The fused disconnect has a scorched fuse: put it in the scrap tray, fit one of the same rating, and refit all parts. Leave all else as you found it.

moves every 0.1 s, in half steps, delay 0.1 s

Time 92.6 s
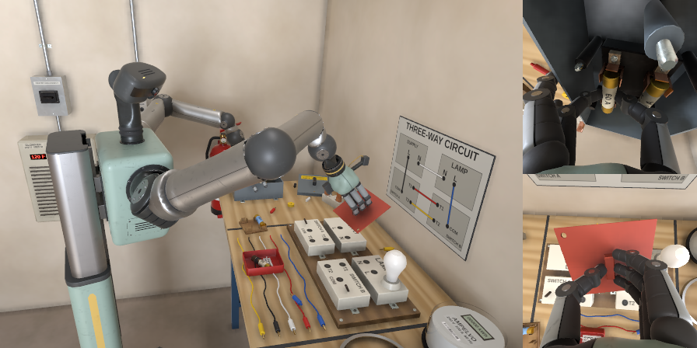C522 R580623494555581518531500405008t500487645i523513646m500513646r477512646e509557414 L503667625542590487484521596013t500515643i523422645m500484646r477418644e399583640

L494502498
L491500497
hold
hold
hold
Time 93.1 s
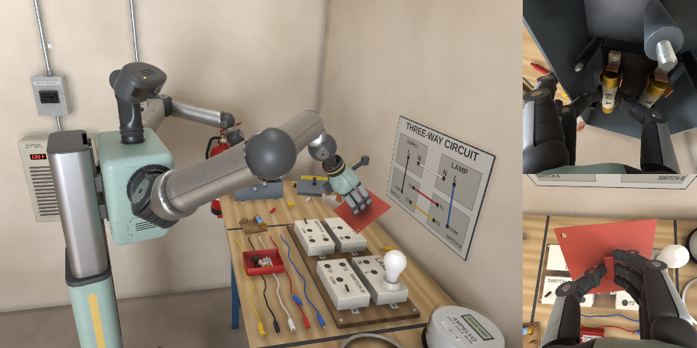C522 R580623494555581518531500405008t500487645i523513646m500513646r477512646e509557414 L503667625542590488484521596013t500515643i523422645m500484646r477418644e399583640

L489498496
L484496497
L487494495m500547467
L491494497
hold
hold
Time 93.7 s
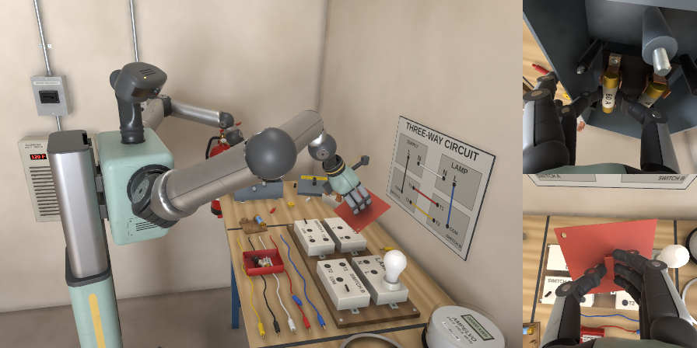C522 R580623494555581518531500405008t500487645i523513646m500513646r477512646e509557414 L502667624542590488484521596013t500515644i523422645m500485646r477418644e398583640

L494500498t500470482m500546468
L496502499
L496508499
L496514501
L494520500
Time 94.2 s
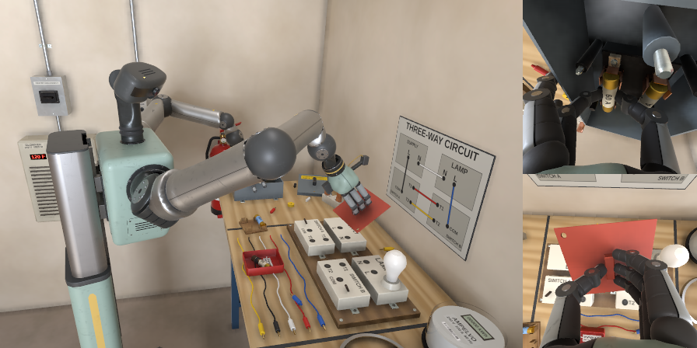C522 R580623493556581518531500405008t500487645i523513646m500513646r477512646e509557414 L502668624542590487484521596013t500515643i523422645m500484646r477418644e398583640

L494524500e509498499
L494522500t500470483m500547467e509498499
hold
L494504500t500469482m500548466
L494492498
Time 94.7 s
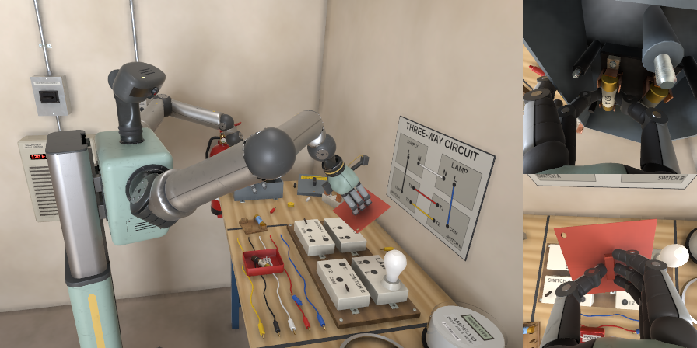C522 R580623493556581518531500405008t500487645i523513646m500513646r477512646e509557414 L502669624542590487484521596013t500515643i523422645m500484646r477418644e399583640

L494492498
L494492498
hold
Lt500470482m500546467
Lt500476488m500537478
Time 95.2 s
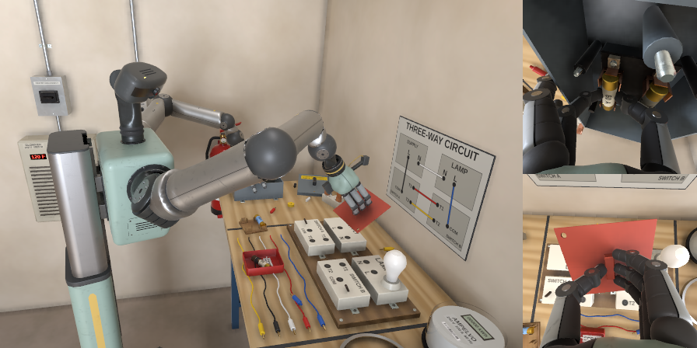C522 R580623494555581518531500405008t500487645i523513646m500513646r477512646e509557414 L502669624541590487483521596013t500515643i523422645m500484646r477418644e399583640

L496496499t500492497m500514495
Lt500501500m500500501
Lm500499500
L496498499
Lt500500499m500500499
Rt500518492i500489495m500483492 L496494501t500502499m500498499
L482466502t500504499m500497499
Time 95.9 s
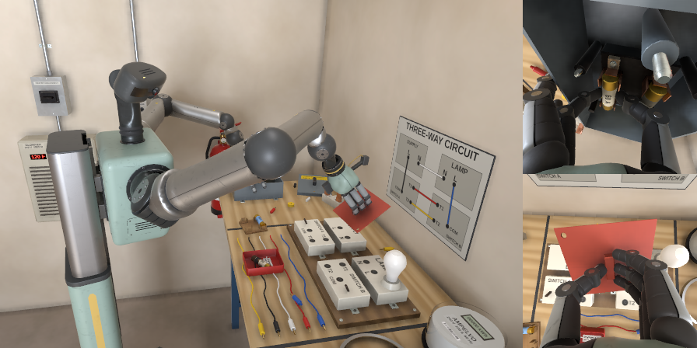C522 R580623494555581518531500405008t500487645i523513646m500513646r477512646e509557414 L502668624541590487483521596018t500517644i523422645m500481647r477418644e399583640

L468434506503502499500t500503500
L465416503505510498500t500503501i500491495m500498500r500492495
L472414496512522496500t500503501i500485491r500488493
L483410481528548493500t500503501i500481488r500488492e487462489
Ri500491496 L495406465544574490500t500502501i500485490r500489492e499450485
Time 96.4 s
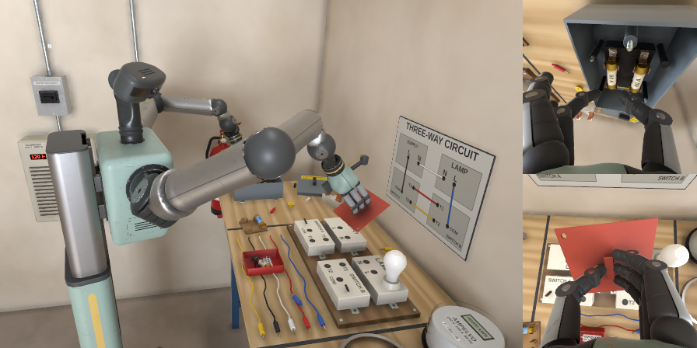C522 R579623494556581518531500405008t500487645i523512645m500512646r477512646e509557414 L495648624543590489503511599026t500522644i523409638m500479646r477408638e389578639

L499404453553586489500t500502501i500490492r500492493e504446482
L498406451553586489500i500494495r500492493e507446479
L498406451552584491500
L498406453553584493500
L498408453554584496500
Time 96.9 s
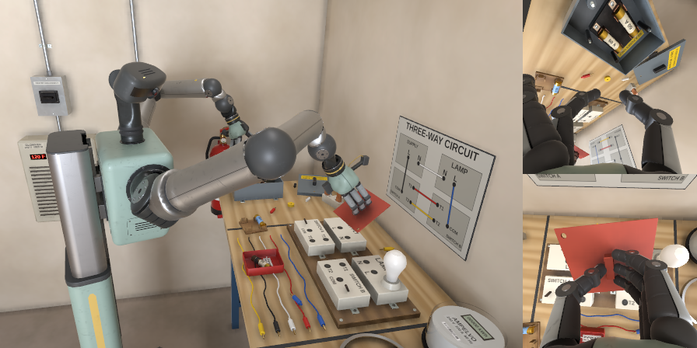C522 R580623493555581518531500405008t500487645i523512645m500512646r477512646e509557414 L495622612546589498571465561027t500523645i523398630m500478646r477399630e389563633

L500406451556586496500e511436463
L500406451556586498500e508434458
L498404451558586499500e505434455
L496404450557584501500r500499500e506436453
L496404452559584502500e505438449
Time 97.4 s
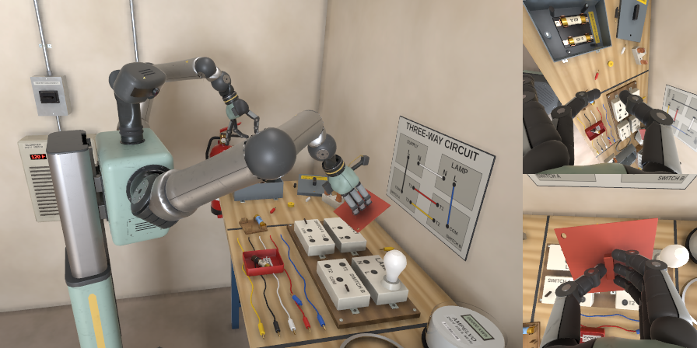C522 R580623493555581518531500405008t500487645i523512645m500512646r477512646e509557414 L496597600549587506584455470027t500524645i523398629m500478646r477398629e391546622

L498406453558584503500e503438442
L498406453559584506500
L498408453559582508500
L497414454557576507500
L497446471535546504500
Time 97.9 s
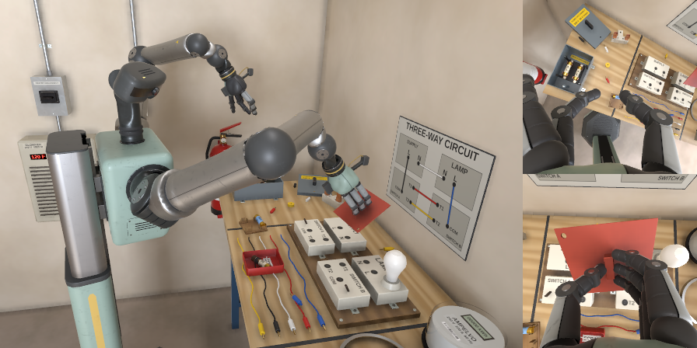C522 R580623493555581518531500405008t500487645i523512645m500512646r477512646e509557414 L496573587551585514535495406027t500524645i523398629m500478646r477397629e391531606

L496480492512516502500
hold
hold
hold
hold
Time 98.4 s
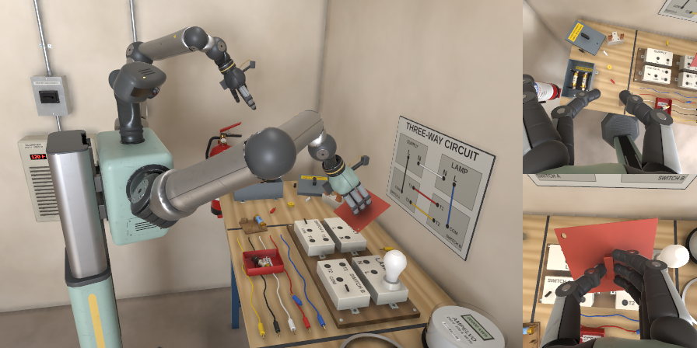C522 R580623494555581518531500405008t500487645i523512645m500512646r477512646e509557414 L496571587551585515528500404027t500524645i523398629m500478646r477397629e391529604

L494498498
hold
hold
hold
B502502502
Rt500519491i500492497m500484493 B507509510
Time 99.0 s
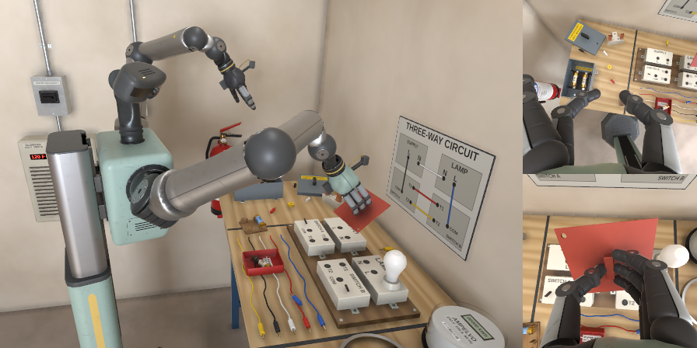C522 R580623494555581518532500405008t500487645i523512645m500512646r477512646e509557414 L496571587551585515528500404027t500524645i523398629m500478646r477397629e391529604

L497500503 B514519521
B522529531
B528538540
B533545548
B536550553
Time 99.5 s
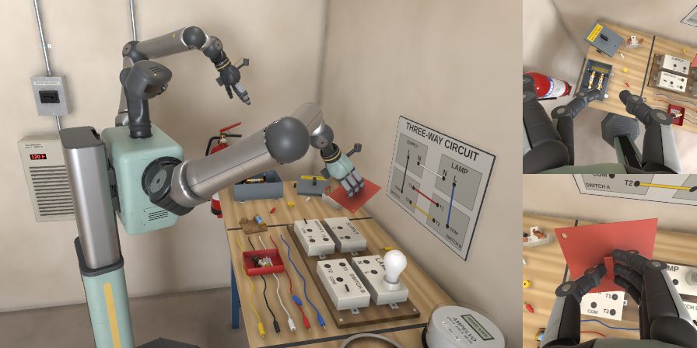C522 R582623537553581525543500410008t500487645i523512645m500512646r477512646e521556449 L487571618549585521540500408027t500524645i523398629m500478646r477397629e380530623

B537552556
B537552556
B536550554
B533546550
B530542546
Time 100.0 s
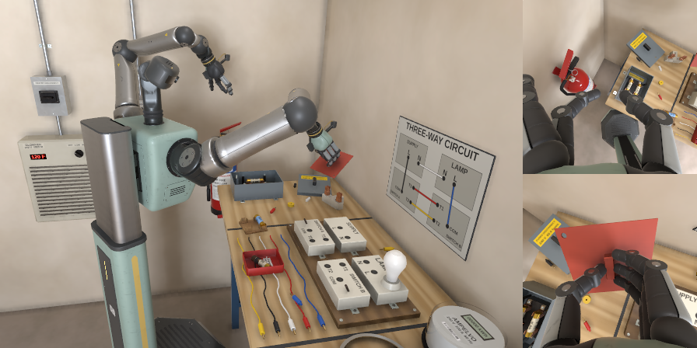C522 R573623606546581535561500420008t500487645i523512645m500512646r477512646e532557508 L463571667544585531558500419027t500524645i523398629m500478646r477397629e358529649

B525534537
B519525528
B512515517
hold
hold
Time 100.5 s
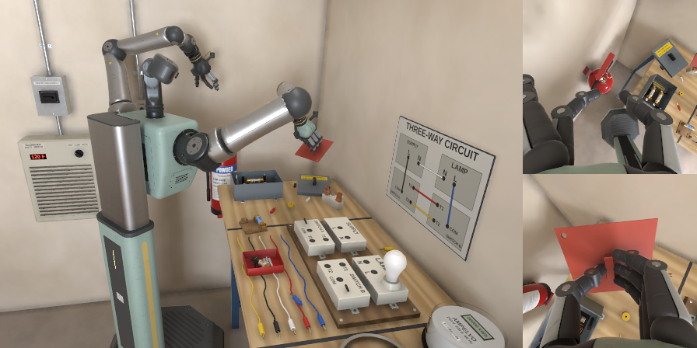C522 R564623637543581539567499426008t500487645i523512645m500512646r477512646e533557534 L449571687541585534565499424027t500524645i523398629m500478646r477397629e347529659

hold
hold
hold
hold
hold
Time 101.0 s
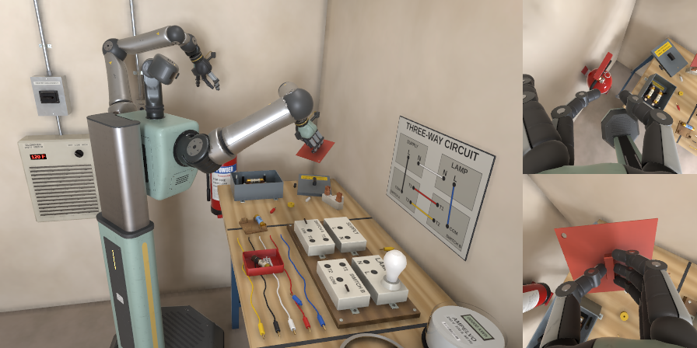C522 R565623635543581539567500426008t500487645i523512645m500512646r477512646e533557533 L450571686541585534565500424027t500524645i523398629m500478646r477397629e347529659

hold
hold
hold
R458512500496508511500
R419526501492518523500
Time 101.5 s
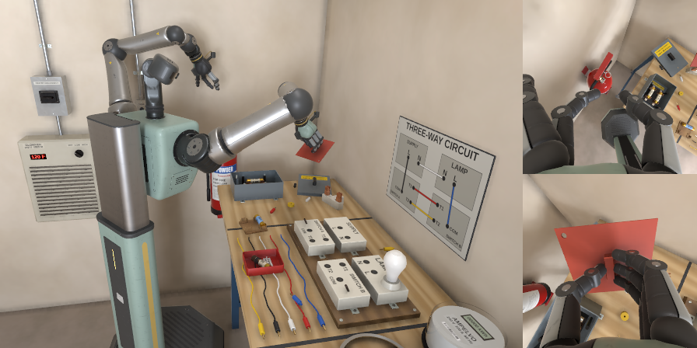C522 R564623635543582539567500425008t500487645i523512645m500512646r477512646e533557533 L450571685541585534565500424027t500524645i523398629m500478646r477397629e347529659

R404530500489522526500
R403528500487522525500
R405528499487522525500
R405530499487522525500e485484556
R405532499487522525500e474474557
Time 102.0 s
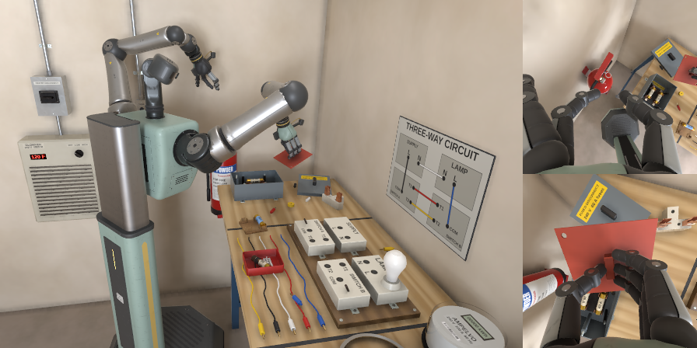C522 R536633635526594520548506413008t500487645i523512645m500512646r477512646e529552549 L450571686541585534565500424027t500524645i523398629m500478646r477397629e347529659

R404532500485524524500e475478559
R404530500485524524500e483494560
R404532500484524522500
R407532499485524520500
R411534499483522519500e478500556
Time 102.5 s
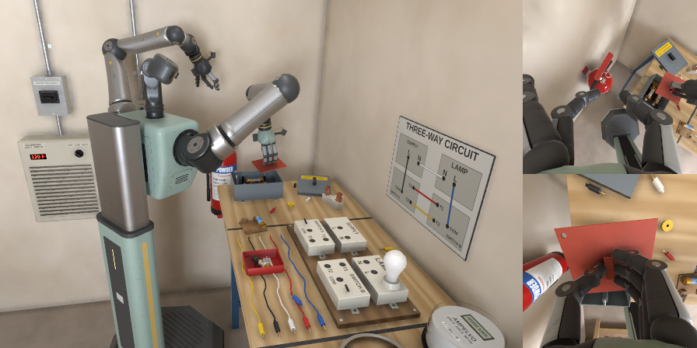C522 R509642634508600502527500404008t500487645i523512645m500512646r477512646e524550564 L450571686541585534565500424027t500524645i523398629m500478646r477397629e347529659

R437540497488516515500e482502545
R465542498493508508500
R486528497
hold
R501498498502500501500
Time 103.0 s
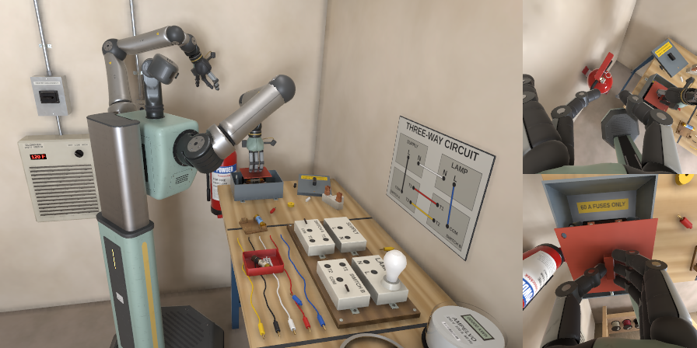C522 R500651634501600495520494402008t500487645i523512645m500512646r477512646e522552571 L450571686541585534565500424027t500524645i523398629m500478646r477397629e347529659

hold
R499500497
R501510498504502501500
R504522499506502502500
R507526498506502502500t500520491i500493498
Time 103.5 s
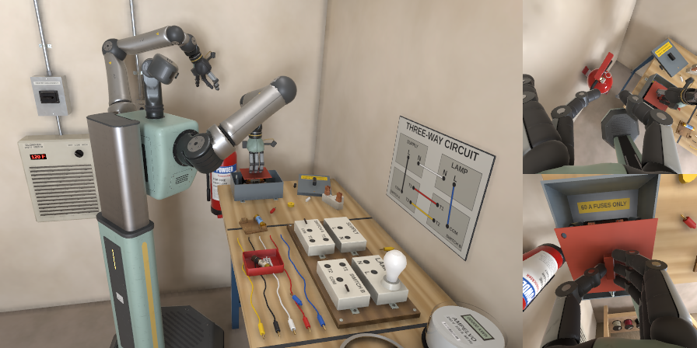C522 R500653634500600497519497402008t500487645i523512645m500512646r477512646e524554570 L450571686541585534565500424027t500524645i523398629m500478646r477397629e347529659

R505526498508502501500
R501522496
R499520496
R498518499
R498516499
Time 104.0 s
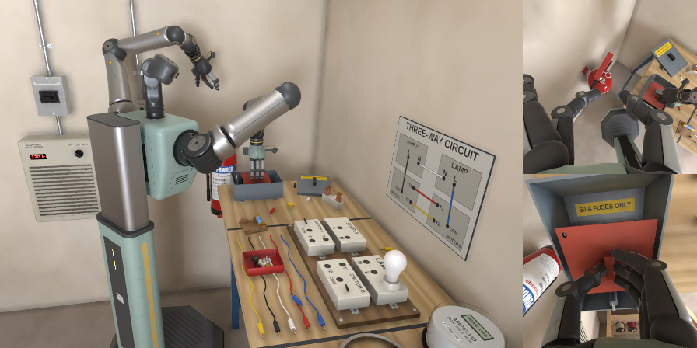C522 R501660634499600500518501402008t500487645i523512646m500513646r477512646e527558570 L450571686541585534565500424027t500524645i523398629m500478646r477397629e347529659

R498508499
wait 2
Rt500519491m500485493
R499502497
R499510497
R499520497
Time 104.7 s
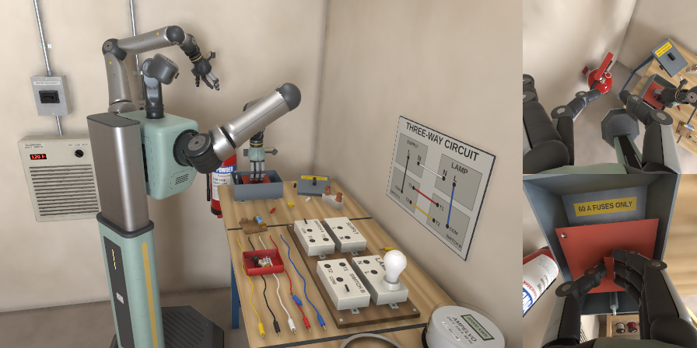C522 R501661634500600501518501402008t500487645i523512646m500512646r477512646e527558570 L450571686541585534565500424027t500524645i523398629m500478646r477397629e347529659

R499528497
R499536497t500522489i500491497m500488497r500490497
R499536497t500523488i500490496m500487496r500489496
R499532496t500525486i500488495m500485495r500487495
R499512496t500525486i500487495
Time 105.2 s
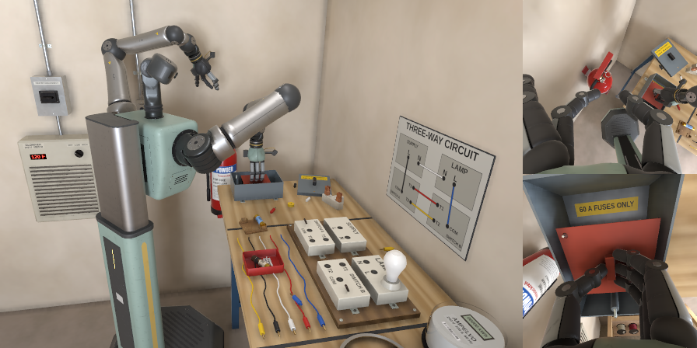C522 R501661634500600502517502402008t500488644i523513645m500514646r477512646e528559570 L450571685541585534565500424027t500524645i523398629m500478646r477397629e347529659

R499494496t500526485m500484495r500486495e494492500
R499492496t500527484i500486495m500483494r500486494e494490500
R498492495r500485494
hold
Rt500527485i500487495m500484494r500486494
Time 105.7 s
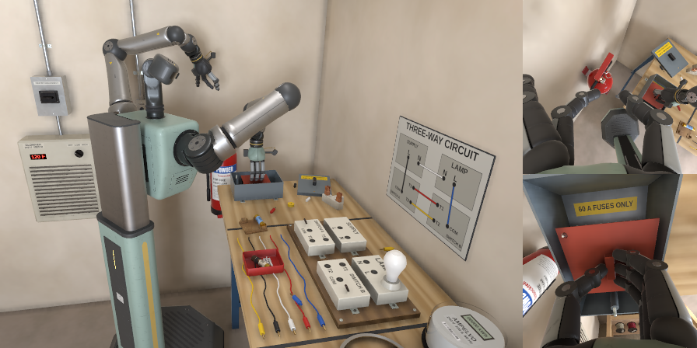C522 R501661634499600500518500402008t500488644i523513646m500513646r477512646e527558570 L450571686541585534565500424027t500524645i523398629m500478646r477397629e347529659

Rt500521489i500490496m500488496r500490496
R499496497t500507497i500497499m500496499r500497499
R499498497t500500499i500501500m500501500r500501500
Rt500500499
Rt500500499i500501500m500501500r500501500
Ri500501500m500501500r500501500
R499494497t500498500i500503500m500503500r500503500
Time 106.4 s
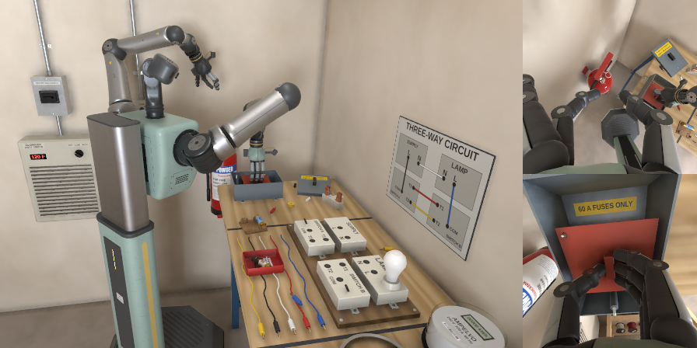C522 R501661634499600501518501402012t500485645i523514646m500515646r477513646e527558570 L450571686541585534565500424027t500524645i523398629m500478646r477397629e347529659

R499470497t500493500i500507500m500507500r500508500
R501444498501498498500t500496500i500502500m500502500r500503500
R511434500509486493500t500495500i500504500m500504500r500504500
R527438503518474485500t500495500i500505500m500505500r500504500
R548460508522468478500m500504500
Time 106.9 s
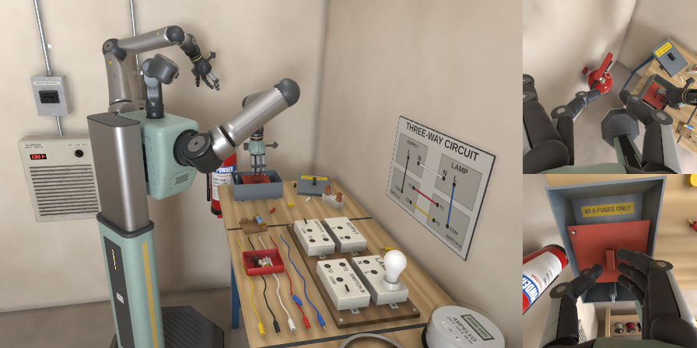C522 R503651634502600503522503403021t500480645i523519646m500519646r477518646e526553566 L450571686541585534565500424027t500524645i523398629m500478646r477397629e347529659

R567480515524464474500i500503500e504490457
R574492518521462471500t500498500r500502500
R574492518521464469500
R574492518520466467500
R574494518518466466500e530538462
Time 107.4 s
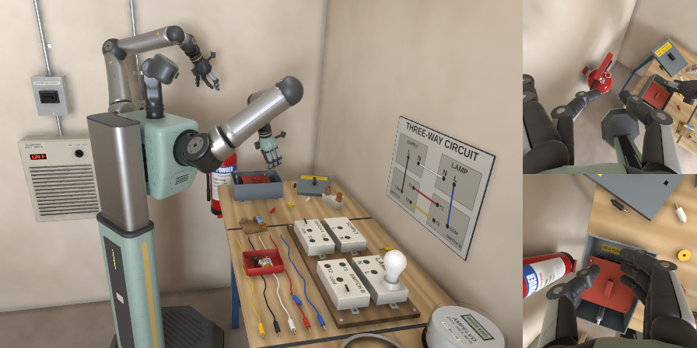C522 R522645640522593530557513419030t500476645i523523646m500523646r477523646e529552551 L450571686541585534565500424027t500524645i523398629m500478646r477397629e347529659

R578496519512466470500e540558465
R584500521505466474500e535556472
R589502523491466484500
R593504526476468496500
R594502529472468501500
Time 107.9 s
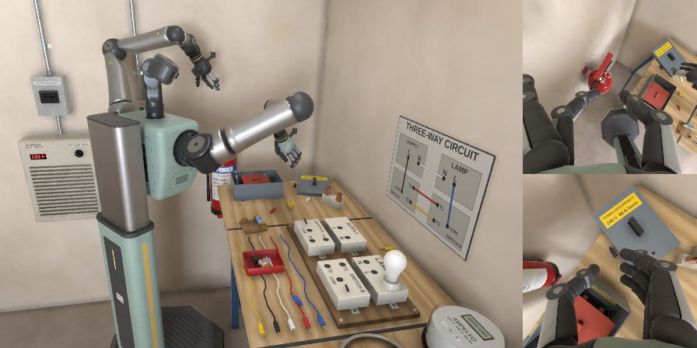C522 R546645646529587541581500441030t500475645i523523646m500523646r477523646e535562548 L450571685541585534565500424027t500524645i523398629m500478646r477397629e347529659

R594506529471466503500
R588516527473464503500
R581528524473464503500
R562554517475464504500
R540570512479466505500
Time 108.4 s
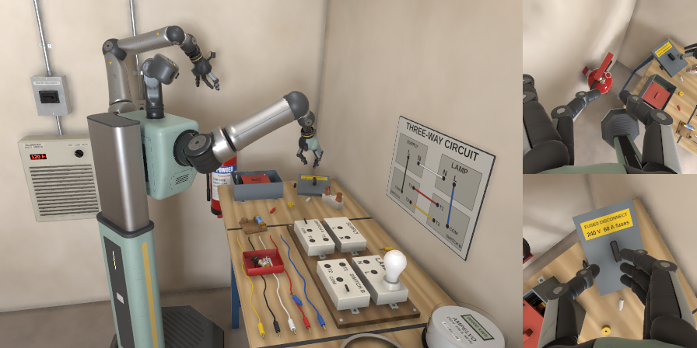C522 R570651653516596524595491472030t500475645i523523646m500523646r477523646e532566569 L450571686541585534565500424027t500524645i523398629m500478646r477397629e347529659

R520548505489478502500
R506514500
hold
hold
hold
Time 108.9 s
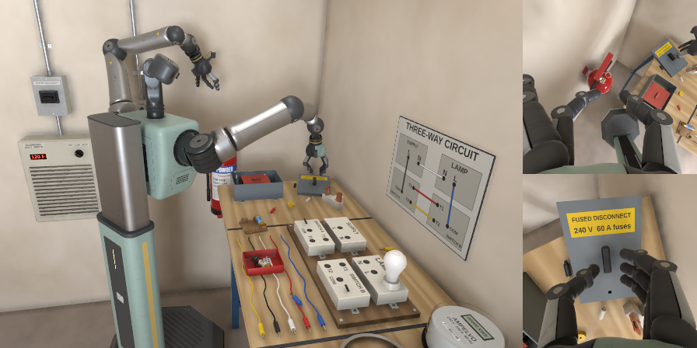C522 R574660655511598518599491486030t500475645i523523646m500523646r477523646e531570575 L450571686541585534565500424027t500524645i523398629m500478646r477397629e347529659

hold
hold
R500500500498500499500
hold
hold
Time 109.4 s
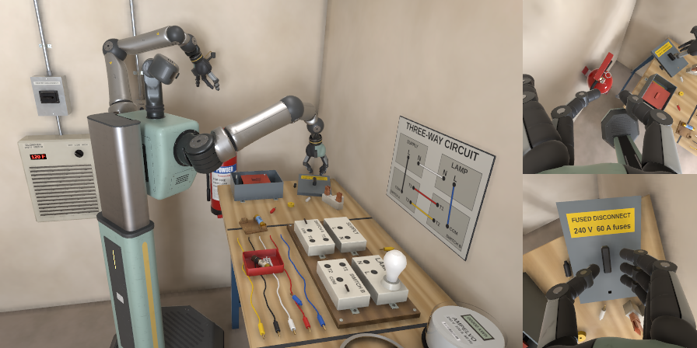C522 R574660655512598518599491486030t500475645i523523646m500523646r477523646e531570576 L450571686541585534565500424027t500524645i523398629m500478646r477397629e347529659

hold
R494524498t500502500m500499500r500499500
R494550498
R497554497t500507498i500497500m500496499r500497499
R496540499t500502500i500498500m500498500r500498500
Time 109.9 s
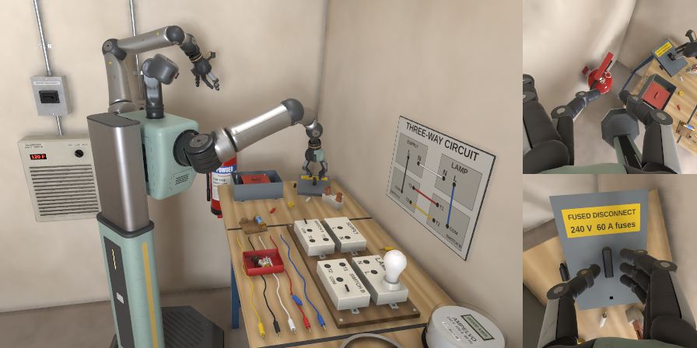C522 R573668655512598517599491486027t500478645i523523646m500522646r477522646e532574577 L450571686541585534565500424027t500524645i523398629m500478646r477397629e347529659

R496524499t500504500i500496500m500496500r500496500
R497512497t500503501i500496501m500496501
R499502497m500496500r500496500
R498500499t500504500i500496500m500495500r500496500
Rt500505500i500495500m500495500r500496500
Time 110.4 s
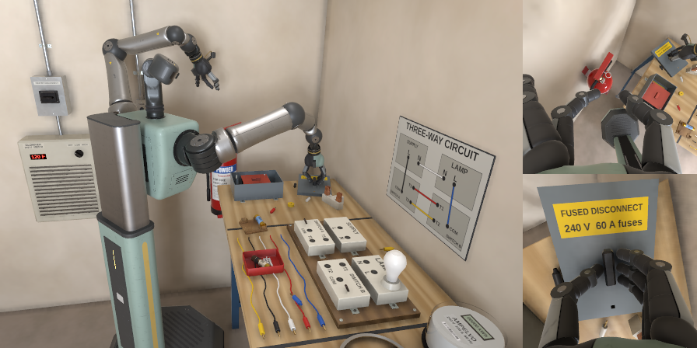C522 R573672655512598518598491485018t500482645i523518647m500517647r477518646e533576577 L450571686541585534565500424027t500524645i523398629m500478646r477397629e347529659

Rt500502500i500494500m500495500r500496500
Rt500499500i500495500m500495500r500496500
Ri500498500m500500499r500496501
Rt500509497i500496498m500496498r500497499
Rt500522490i500490496m500490496r500492496
Rt500532482i500484493m500484493r500486493
Ri500484493m500483493r500485493
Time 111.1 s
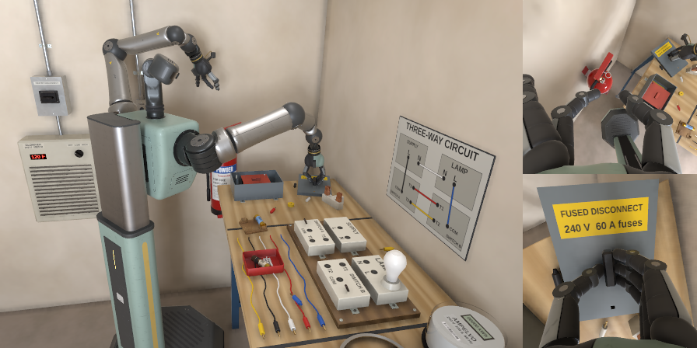C522 R573672655512598518598491485010t500485644i523513647m500513646r477513646e533576577 L450571686541585534565500424027t500524645i523398629m500478646r477397629e347529659

Rt500529484
Rt500528484
R499494497
R498494495
R497494497
hold
R498494499
hold
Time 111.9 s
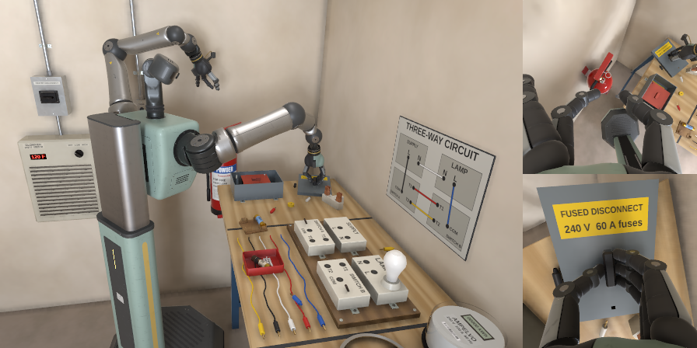C522 R573672655512598518598491485010t500485644i523513646m500513646r477513646e533576576 L450571686541585534565500424027t500524645i523398629m500478646r477397629e347529659

R499492497
R499484497
R496466499
R496444499
R497430497
R499426497
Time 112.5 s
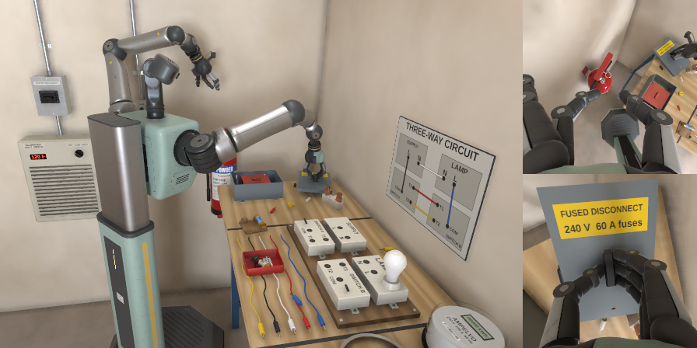C522 R573666655512598518599491486010t500485644i523513646m500513646r477513646e532573576 L450571686541585534565500424027t500524645i523398629m500478646r477397629e347529659

R493424495499506502500
R487418495500516500500
R467424491500528500500
R440446483500536500500
R419468476500542500500
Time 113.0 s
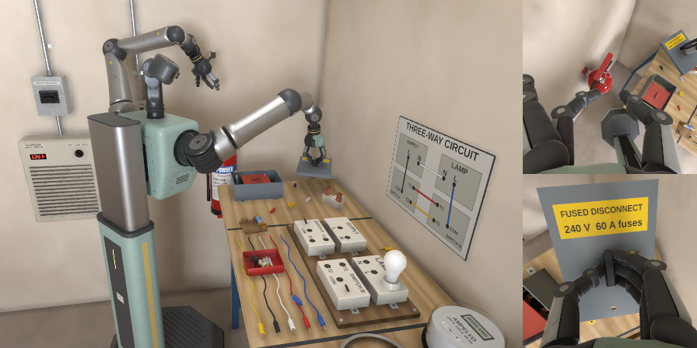C522 R570646654513598516596491474010t500485644i523513646m500513646r477513646e528563573 L450571686541585534565500424027t500524645i523398629m500478646r477397629e347529659

R406486471500544500500e498478476
R400494471500544500500e496482482
R400496471500542500500e495488490
R397498473500544500500e492488499
R399498473499544502500e480474508
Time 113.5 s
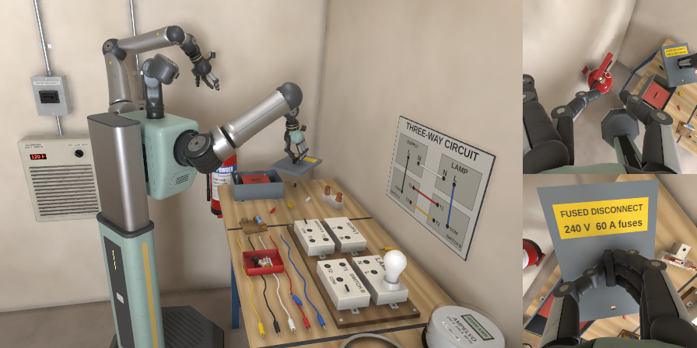C522 R546642647518598510579492439010t500485644i523513646m500513646r477513646e528557566 L450571686541585534565500424027t500524645i523398629m500478646r477397629e347529659

R397496473499544502500e468462512
R398496471499544502500e465462515
R400496471502544501500e464464517
R400498471500546500500e463468521
R406508471499546502500e471484528
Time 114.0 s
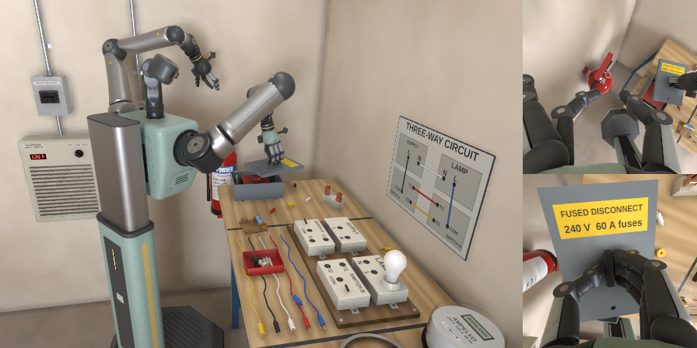C522 R519642639520598503548493413010t500485644i523513646m500513646r477513646e520548568 L450571686541585534565500424027t500524645i523398629m500478646r477397629e347529659

R419524478499544502500e486504535
R446528485499534502500e496514530
R475516491e500510517
Re501502504
hold
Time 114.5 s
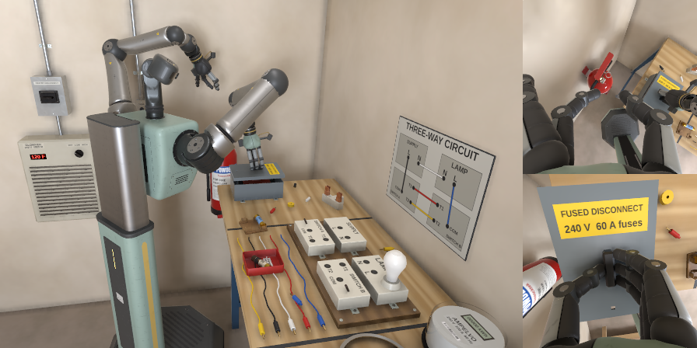C522 R501647634519598495518492402010t500485644i523513646m500513646r477513646e516547575 L450571686541585534565500424027t500524645i523398629m500478646r477397629e347529659

hold
Rt500527485
hold
R500498500
hold
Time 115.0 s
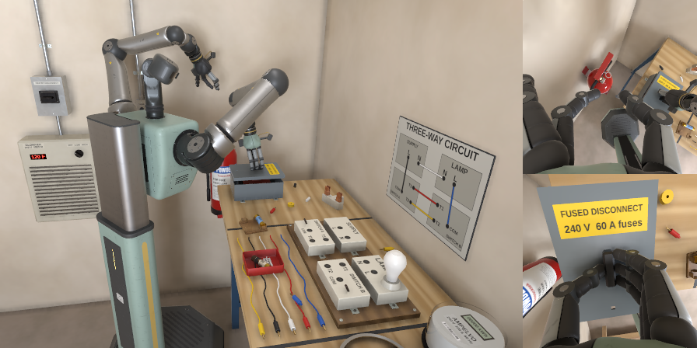C522 R501647634519598495518492402010t500485644i523513646m500513646r477513646e516547575 L450571686541585534565500424027t500524645i523398629m500478646r477397629e347529659

hold
hold
R499510497500502500500i500483492m500484493r500484492
R499524497
R498528499
R498522499501500498500
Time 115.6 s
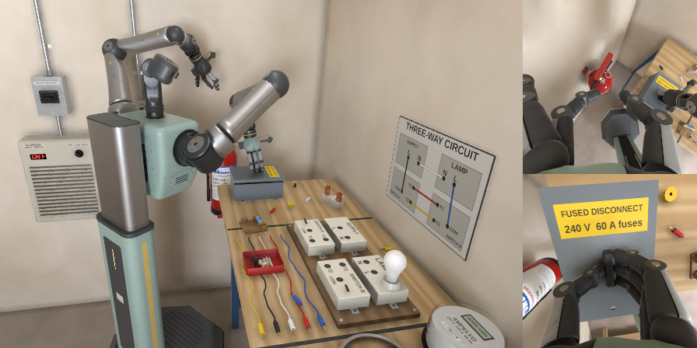C522 R501652634518598495518492402010t500485644i523513646m500513646r477513646e517549577 L450571686541585534565500424027t500524645i523398629m500478646r477397629e347529659

R499520497
R497518497
R497510497
R499502497
Rt500528484
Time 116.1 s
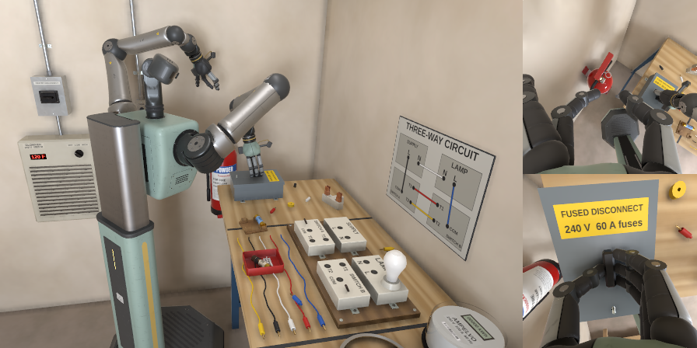C522 R501656634519598495517492402010t500485644i523513646m500513646r477513646e518551579 L450571686541585534565500424027t500524645i523398629m500478646r477397629e347529659

hold
Rt500522489i500487494m500487495r500488494
Rt500508497i500495498m500496498r500496498
Rt500499500i500501500m500501500r500500501
Rr500501500
Rt500499500
Ri500501500m500501500r500501500
Rt500498500i500503500m500503500r500503500
Rt500494500i500508500m500507500r500506500
Rt500492500i500506500
Rt500495500
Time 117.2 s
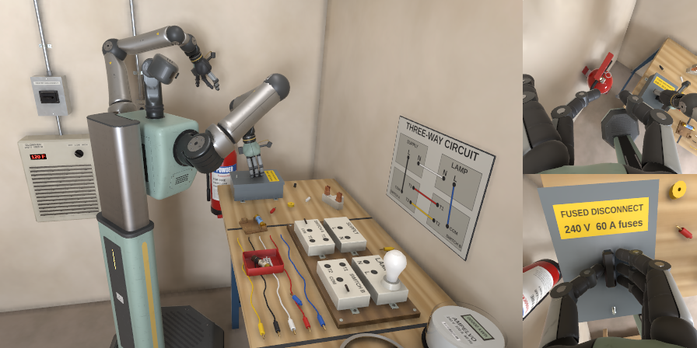C522 R501656634519598495517492402023t500479645i523520647m500520646r477519646e518552579 L450571686541585534565500424027t500524645i523398629m500478646r477397629e347529659

Rt500498500
Rr500501501
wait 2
R501494498t500498500i500503500m500502500r500502500
R501468496t500495500i500506500m500506500r500506500
R505442491499498502500t500494500i500506500m500506500r500506500
